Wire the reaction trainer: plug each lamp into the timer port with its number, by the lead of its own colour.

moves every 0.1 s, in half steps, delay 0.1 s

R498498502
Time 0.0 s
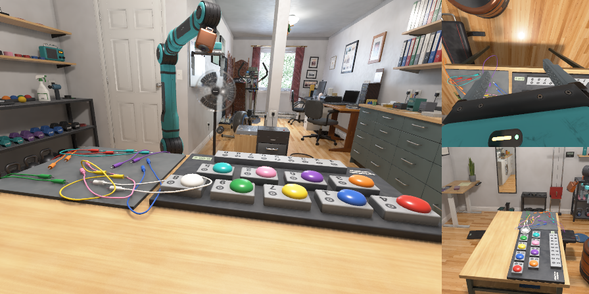C517 R485494494500600500599500510110

B502502498
B506508493
B512517485
B518527477
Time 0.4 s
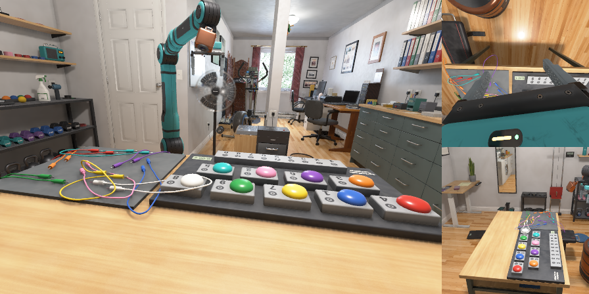C517 R486494491500600500600500508110

B524535469
B530542463
B534547458
B538552454
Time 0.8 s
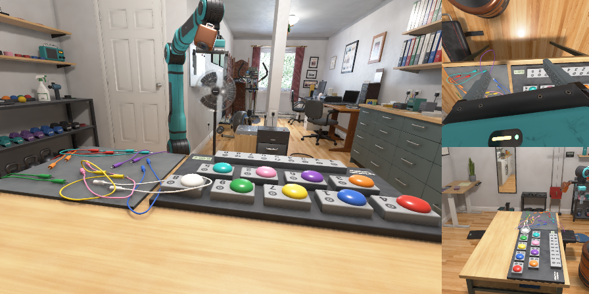C517 R490494475500600500600500498110

B541556450
B543558447
B544559446
B544558447
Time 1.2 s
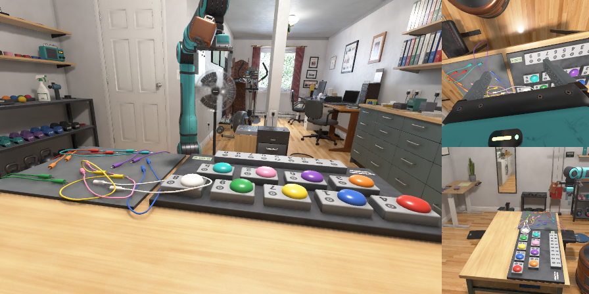C517 R492494451500600500599500484110

B542557449
B539554451
B536550455
B532544460
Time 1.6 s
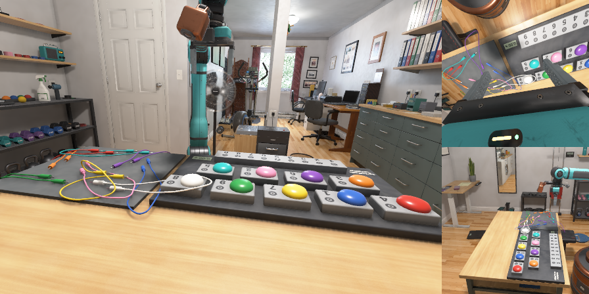C517 R492494427500600500596500470110

B527537467
B521530473
B515522481
B509513488
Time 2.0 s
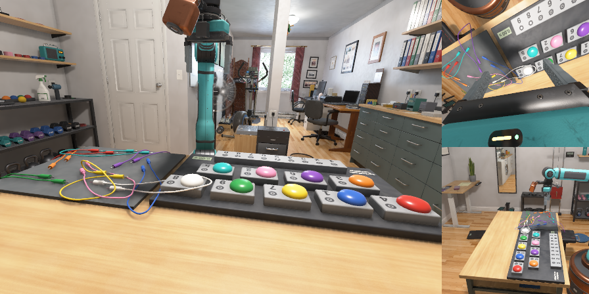C517 R489494414500600500593500463110

hold
hold
hold
hold
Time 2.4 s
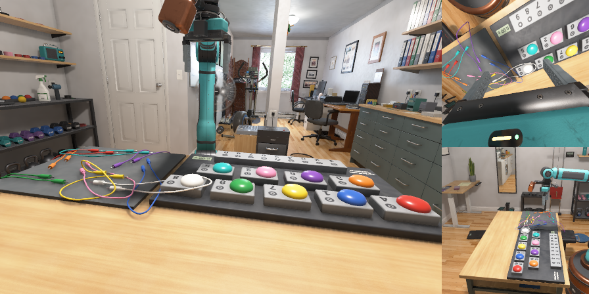C517 R489494413500600500593500462110

hold
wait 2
R490496504
R478498507498500500500
R454514513494500502500
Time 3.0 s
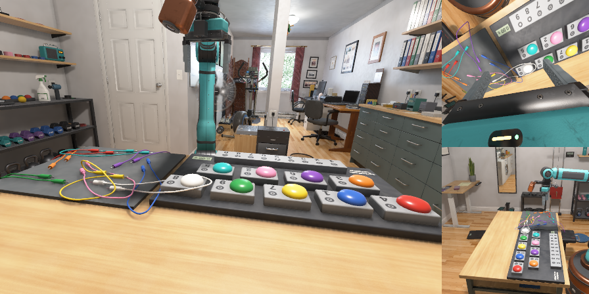C517 R488494413500600500593500462110

R435538518488500504487
R413566523478500509500
R399588525468500513461
R391602525459498517500
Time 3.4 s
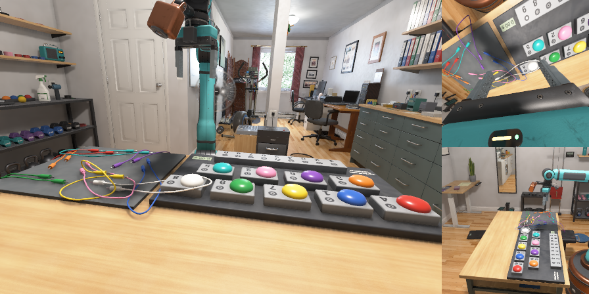C517 R477501415497600492593500462087

R389606525451498520464
R389606525447498522500
R389606525447500524477
R391606525447500524500
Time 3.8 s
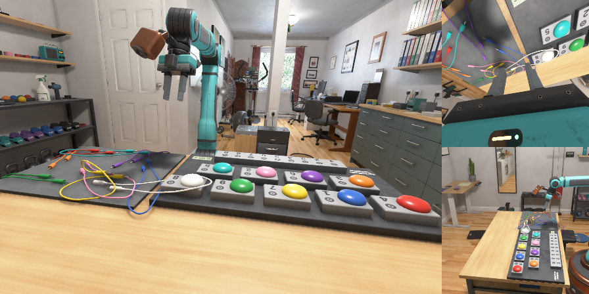C517 R459519419487593466593499463030

R391606525449500522500
R393606525451498520500
R397606525457500517500
R409600523466500515500
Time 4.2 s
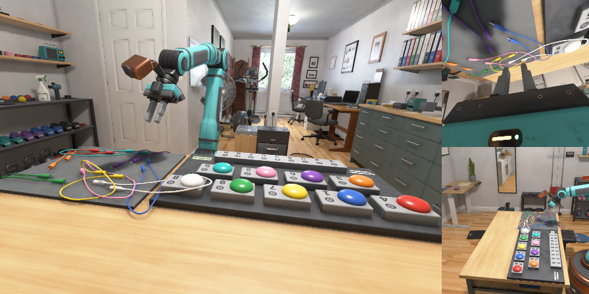C517 R440538423478577441593499464024

R427588520476500511500
R450566514
R470546509494502504500
R486524504
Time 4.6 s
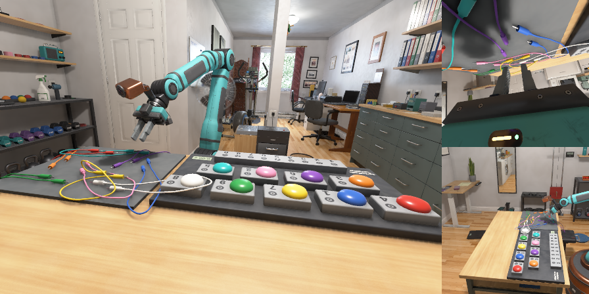C517 R429552426474567431593499465024

R494510504
hold
hold
hold
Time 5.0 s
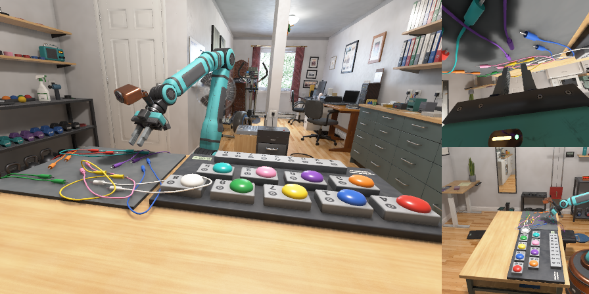C517 R427554426473567431593500464024

hold
hold
hold
R502496502
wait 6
R500512502
R500528504500498500500
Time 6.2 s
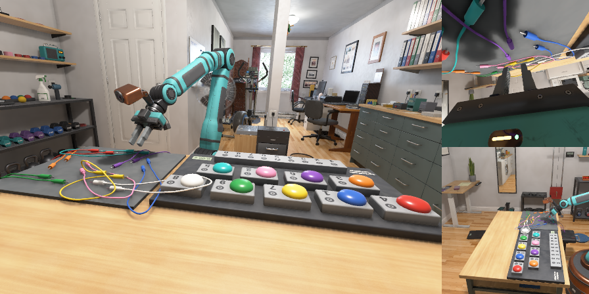C517 R428554426473567431593500464024

R500554504
R500568502
R500564502
R500548502
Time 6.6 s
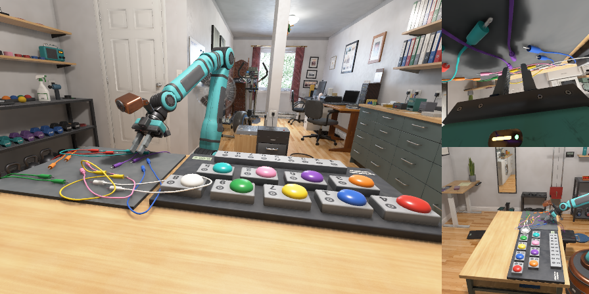C517 R427565426474567431593500464024

R500526502
hold
R500502502
hold
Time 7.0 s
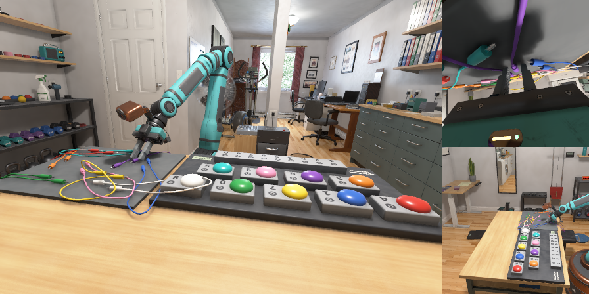C517 R427568426473567431593500464024

R500498502500500500476
hold
hold
hold
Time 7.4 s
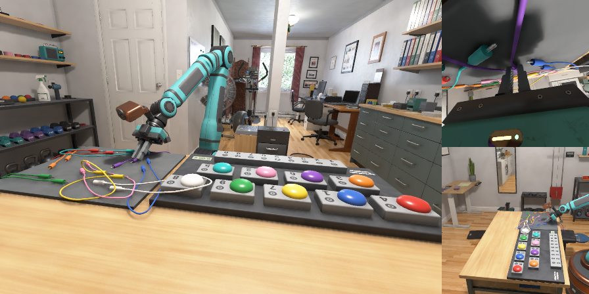C517 R427568426473567431593500464010

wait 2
R508486502
R514476502500502498500
R526468501504504496500
R534470503506508496500
R540470503510512496500
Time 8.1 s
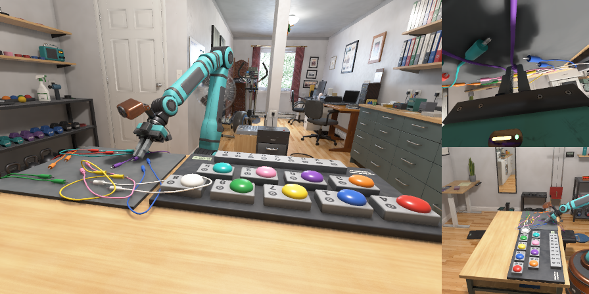C517 R430565426474568432593499463010

R540472503510514496500
R548472503514518494500
R562474504518526489500
R576474506522534487500
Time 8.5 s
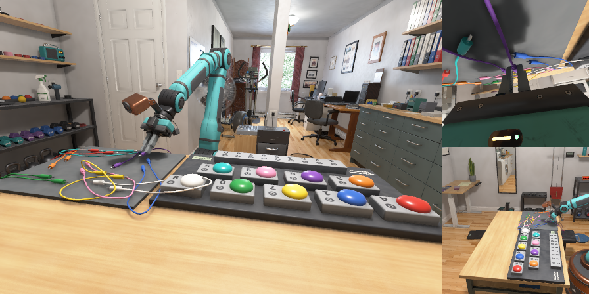C517 R437561427470573439589499455010

R588476507525542483500
R604476507533554475500
R620478506539566465500
R630478506541576455500
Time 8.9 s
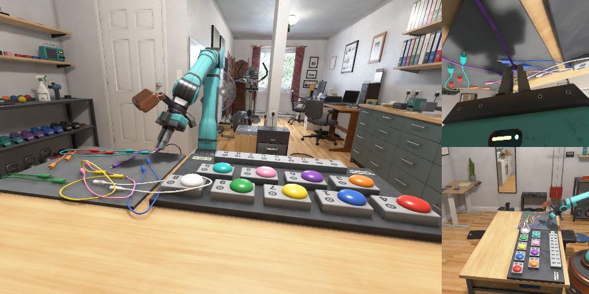C517 R452557428466585460575499434010

R632480506538580447500
R632480508532582441500
R632480508526582435500
R632480508518584431500
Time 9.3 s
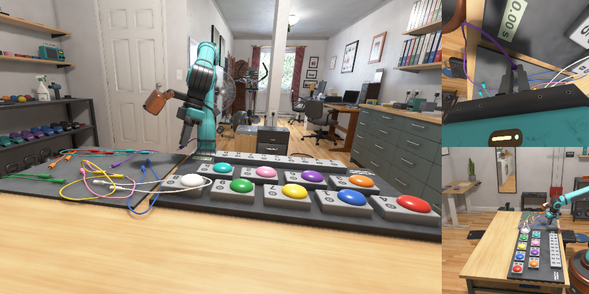C517 R474554428482598491536498407010

R630478506512584430500
R630478506502584430500
R632476506494582430500
R636476506484580432500
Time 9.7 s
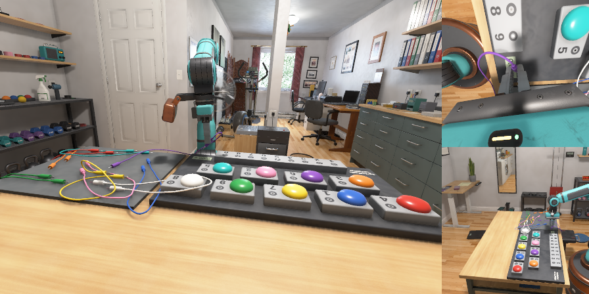C517 R496550429518598497487499401010

R640476506478578437500
R646474504472574445500
R644478504473568453500
R634488504473554463500
